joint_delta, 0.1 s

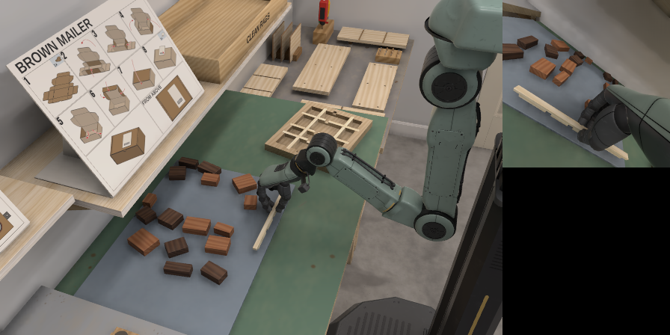R joints 0 -12 133 -2 -84 3, 465 14 43, 0 0 -100, 100 -5 0, 6, tips 19 43 149, 31 68 150, 8 69 150, -13 50 70. Torso joints 621. Base. Camera 122 996 1050, 30 -71 -64, -93 -36 -3

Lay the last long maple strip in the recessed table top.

R518515526508459488494t503524491i497487495m499490495r500501498 B500500500
